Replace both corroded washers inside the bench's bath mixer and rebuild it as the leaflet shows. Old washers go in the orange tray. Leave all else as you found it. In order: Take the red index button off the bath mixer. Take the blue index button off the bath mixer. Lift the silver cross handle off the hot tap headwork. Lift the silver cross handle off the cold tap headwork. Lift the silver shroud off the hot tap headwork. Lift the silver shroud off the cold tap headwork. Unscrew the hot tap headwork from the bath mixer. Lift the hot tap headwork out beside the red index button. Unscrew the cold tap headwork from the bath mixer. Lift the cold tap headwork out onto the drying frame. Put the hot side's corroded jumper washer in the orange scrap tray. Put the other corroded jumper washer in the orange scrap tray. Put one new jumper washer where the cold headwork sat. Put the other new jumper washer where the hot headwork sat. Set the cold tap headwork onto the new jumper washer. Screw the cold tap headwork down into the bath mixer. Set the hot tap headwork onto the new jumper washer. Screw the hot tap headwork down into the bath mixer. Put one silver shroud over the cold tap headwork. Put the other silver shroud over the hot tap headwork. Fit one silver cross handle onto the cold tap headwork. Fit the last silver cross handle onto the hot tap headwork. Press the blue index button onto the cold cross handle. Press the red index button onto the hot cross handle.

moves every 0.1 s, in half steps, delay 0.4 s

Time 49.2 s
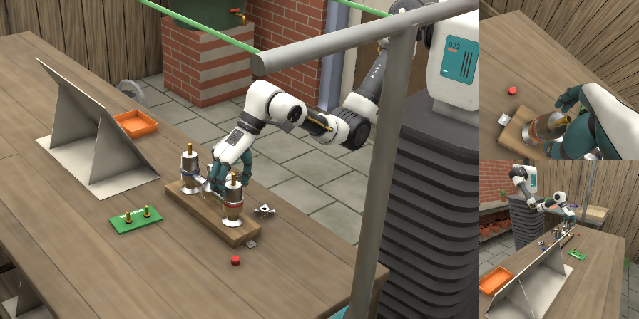C530 R500702563500600500421500438055t515512624i524582625m506582625r490540566l479539559e577689618

Rt501516497i499496499m500496498r500500497l500500497
Rt502521496i499492499m499492498
R502496498i499492499m500493498r500500497
R500484498t502522495i499489498m500490498r500500497l501501498
R500466498l501501498
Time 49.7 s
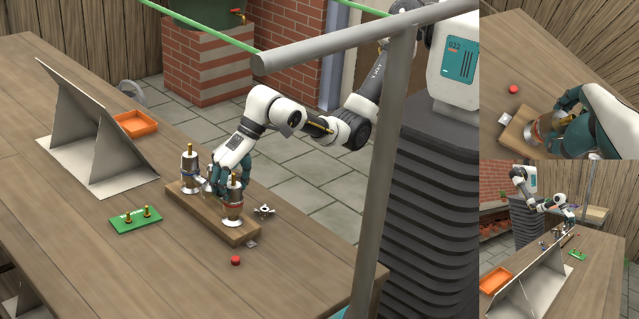C530 R500703563500600500421500438041t515519624i524575625m506575625r490540565l479539558e578690618

R500446498r500500497l501501498
R502434498t501522495r500500497l500500498
R502430498l500500498
R502432498500498500500
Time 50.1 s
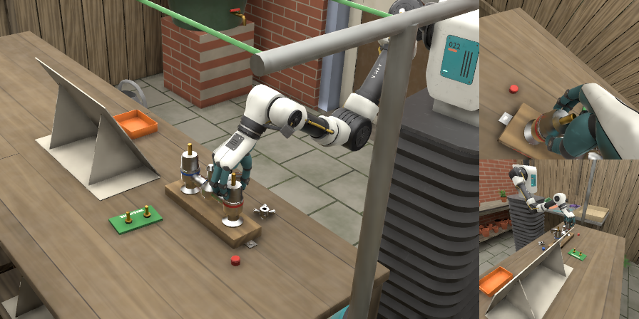C530 R500701563500600500421500438039t515520624i523574625m506574625r490540562l479540555e577689617

R515442496500490500500r500501498l500501498
R527458491500478500500
R540476485500468500500
R546492483500464500500r499501499
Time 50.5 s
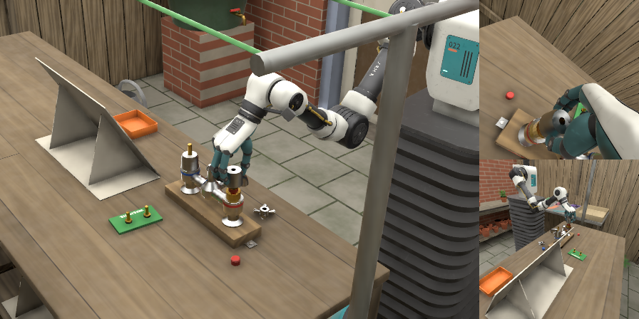C530 R500689563500600500421500438039t515520624i524574625m506574625r490540559l479540553e573684614

R550506482500460498500
R549520482500460498500
R547546481500462500500r500502499
R546574483500464500500
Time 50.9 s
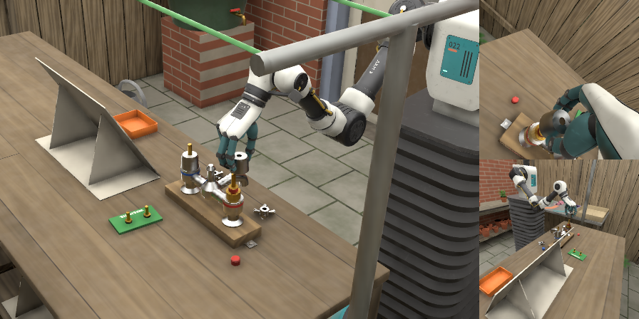C530 R506681561500600500433500426039t515520624i524574625m506574625r490541557l479541551e573683612

R544594485500466500500
R540602487500468500500
R538606486500470500500
R538604486498470500500
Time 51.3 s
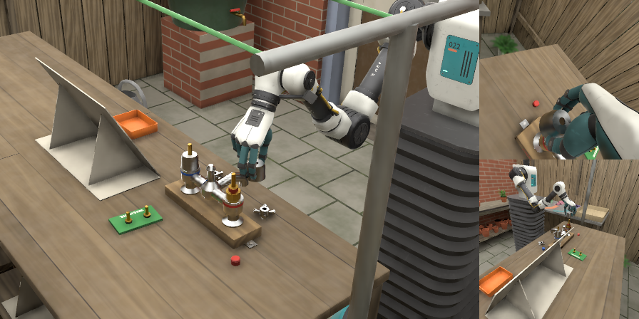C530 R516688557500600500456500410039t515520624i524574625m506574625r490542556l478541551e578688614

R534596488498474500500
R525584493500482500500
R513564495500490500500
R504546498t501516497i499492499m500492498
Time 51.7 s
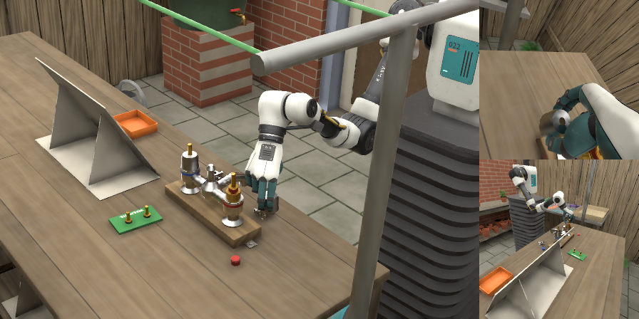C530 R524710554500600501478501402039t515520624i524574625m506574625r490543556l478541551e587695619

R502524500t500506499i500497499m500497499
R502506500t500499500i500501500m500501500
Rt500497500i500503500m500503500
Rt500495500i500505500m500505500
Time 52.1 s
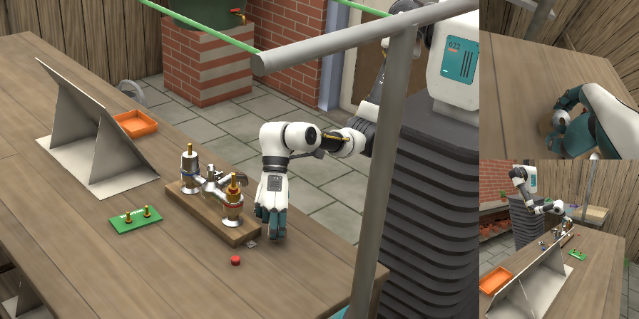C530 R528726553500600500490500400039t515520624i524574625m506574625r490543556l478541551e590697621

Rt500491500i500509500m500509500r500498504l500500503
Rt500493500i500506500m500506500r500499504l500499503
Rt500496500r500498507l501498506
R502494500l500498504
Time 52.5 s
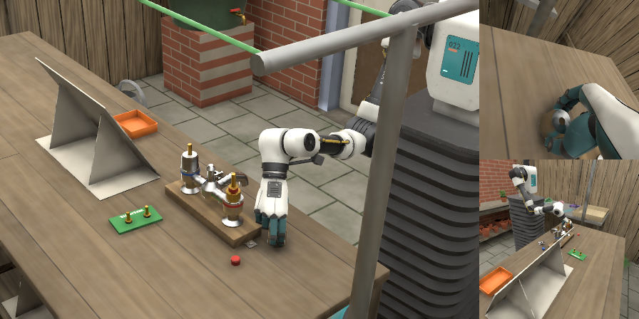C530 R528728553500600500490500400045t515517624i524577625m506577625r490543556l478541551e590697622

R502466500r500500504l500500503
R500436502500502500500r500500502l500500502
R490420515500508500500r500500502
R480420536500514500500
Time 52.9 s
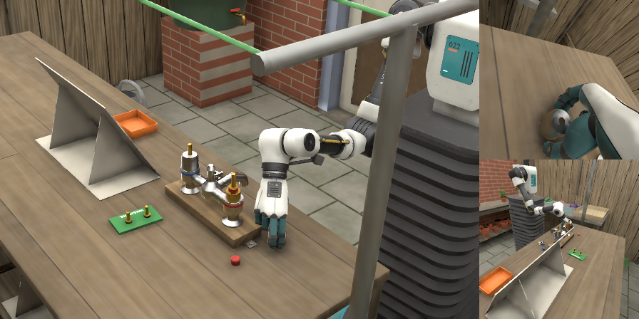C530 R528728553500600500490500401058t514510624i524583625m506583625r490541563l479539557e590697622

R469420557500520500500r500500502l501500501
R461422570500526500500
R459422576500528500500
R457424577502530498500
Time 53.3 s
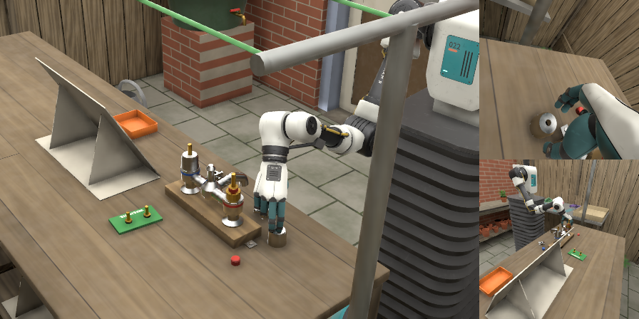C530 R525713557500600500485500401058t514510624i524583625m506583625r490541565l478539559e586696622

R451428575502530498500
R439434573500532500500
R425448568500532500500
R412464562500534500500
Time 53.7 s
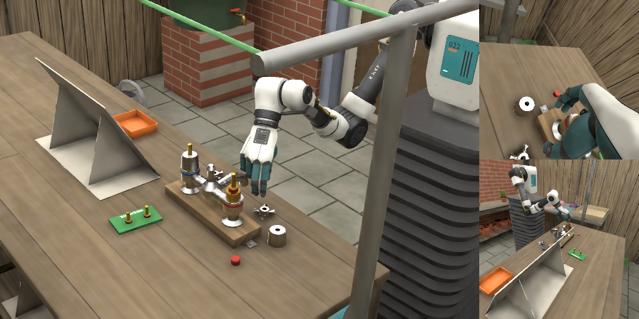C530 R517697572500600500466500406058t514510624i524583625m506583625r490541566l479539559e575694634

R401480553500534500500
R396492546500534500500
R399498540502532502500
R405500539502530502500
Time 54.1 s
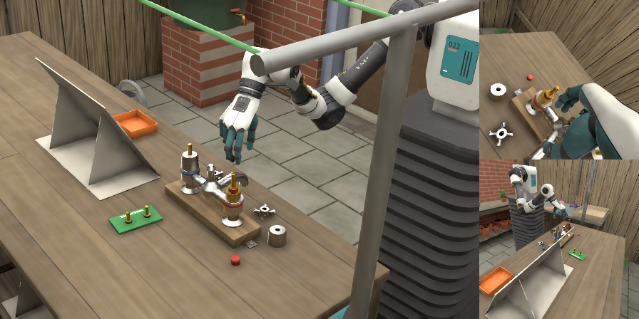C530 R498686588501600500442500419058t514510624i524583625m506583625r490541566l479539559e562685648

R426500529500524502500
R449500520500518502500
R475500509
hold
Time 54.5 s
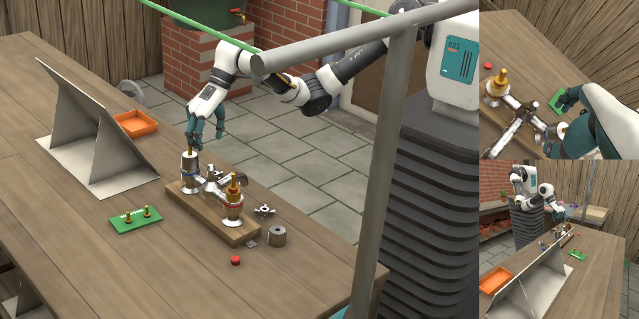C530 R477685597501600500425501434058t514510624i524583625m506583625r490541566l479539559e554678649

hold
hold
hold
hold
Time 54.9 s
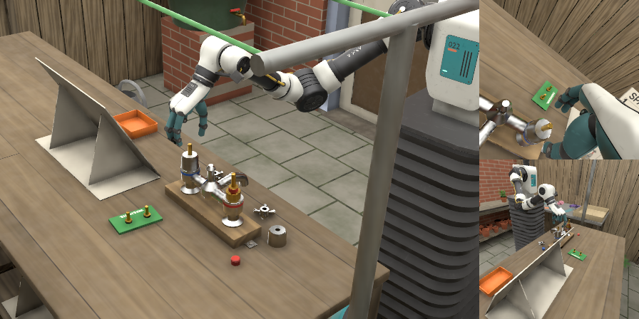C530 R472685599501600500422500438058t514510624i524583625m506583625r490541566l479539559e552675648

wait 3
R502518498
R502540496
R504562498
R504568500
R502556500
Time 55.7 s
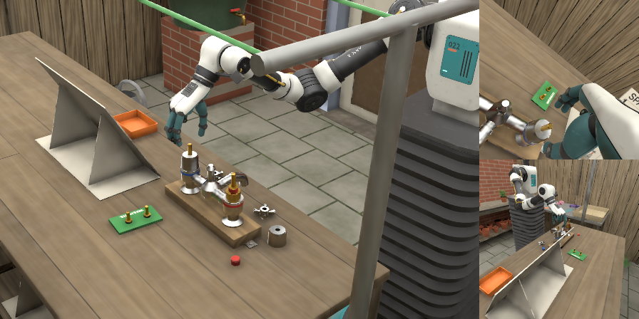C530 R472686598500600500422500438058t514510624i524583625m506583625r490541566l479539559e552676648

R502542500t501506500i500494500m500494500
R502522498t501512500i500488500m500488500
R502508498t500512500i500488500m500488500
Rt500503500i500499500m500499500
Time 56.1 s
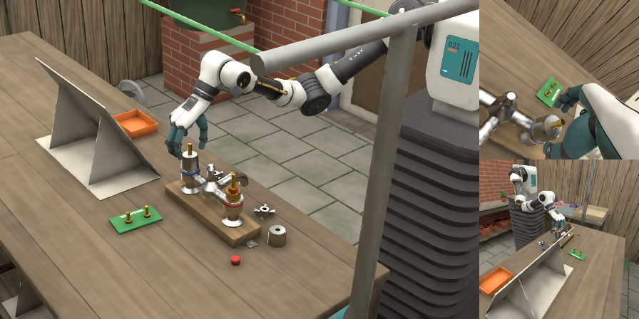C530 R472700598501600500422500438058t514510624i524583625m506583625r490541566l479539559e556680649

Rt500505499i500500499m500500499r500500499
Rt501513497i499496499m500496498r500500497l500500498
Rt501520495i499491498m500491497
R502496500t501519496r500500497l501500497
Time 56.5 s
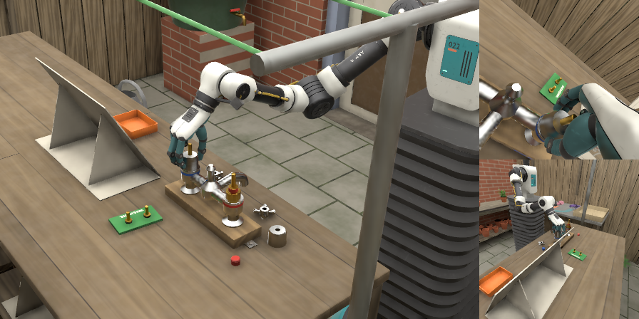C530 R472703598500600500422500438041t515517625i524574626m506574626r490541566l479539559e557681649

R502482500t501520495i499489498m499489497r500500497
R500466500t501520496r500500497l501500498
R500448498r500500497l500500498
R502436498m500490498r500500497l500500498
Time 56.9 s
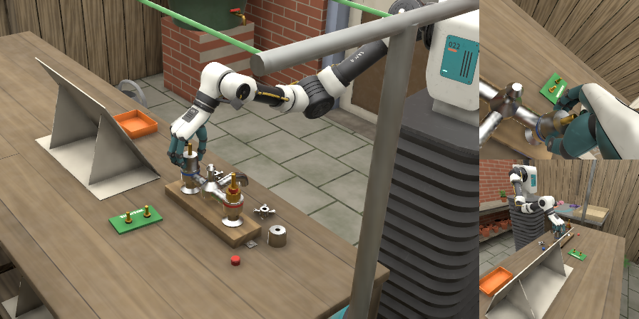C530 R473703598500600500422500438039t515520624i524574625m507574625r490541563l479540557e557681650

R502430500
R500432504t501521495r500501497l500501498
R495444528
R489460555
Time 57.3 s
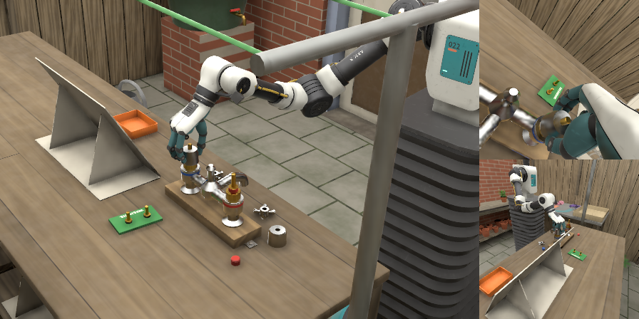C530 R472694598500600500422500438039t515519624i524573625m506574625r490540560l479540554e554678649

R482482582r499501498l500501498
R479504594
R479532592
R482552584
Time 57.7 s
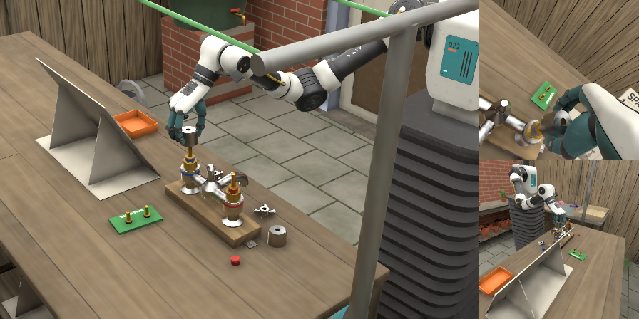C530 R471683602500600500422500438039t515520624i524573625m506574625r490541558l479541553e550673654

R484572571
R487580561
R487586557
R487586555
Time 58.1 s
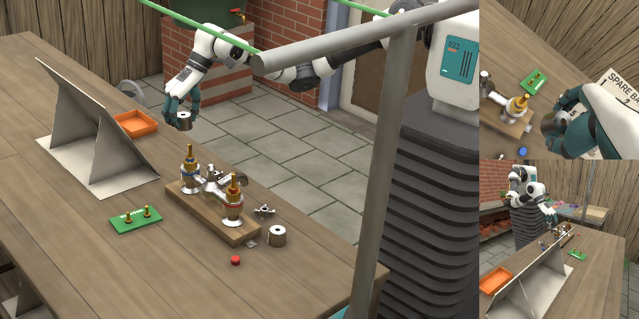C530 R467686621500600500422500438039t515520624i524573625m506574625r490542556l478541551e551668674

R491584545
R494582532
R498580520
R499572510
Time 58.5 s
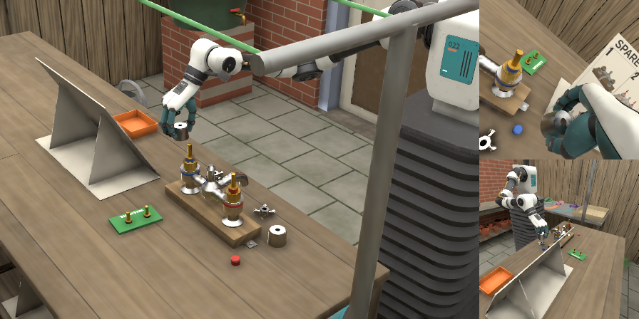C530 R463703634500600500422500438039t515520624i524573625m506574625r490542556l478541551e554668682

R502558504
R502540500t502516497i499493499m500492498r500501500
R502520500t501505499i500497499m500497499
Rt500499500i500501500m500501500r500499500
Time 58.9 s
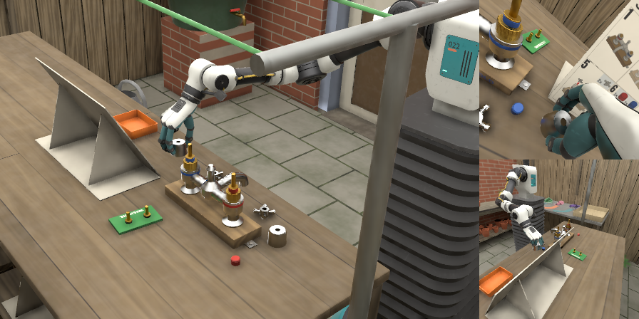C530 R462721640501600500422500438039t515520624i524573625m506574625r490542556l478541551e556672679

Rt500497500i500503500m500503500r500499500
Rt500496500i500505500m500505500
Rt500492500i500509500m500509500r500500503l500500503
Ri500507500m500506500r500499504l500499503
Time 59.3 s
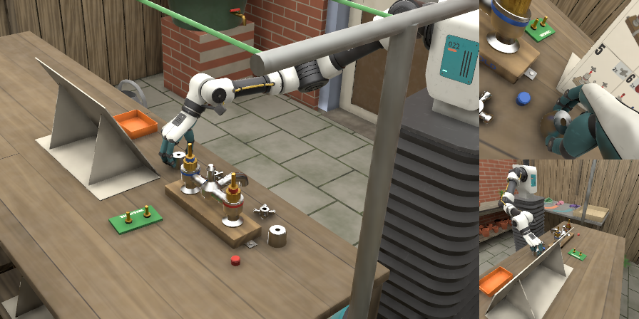C530 R462728641500600500422500438040t515519624i524573625m506574625r490542556l478541551e557674677

Rt500496500r500499507l501498506
R502492498l500499503
R502464498r500500503
R502434496502502500500t500505500i500496500m500496500r500500504l500499504
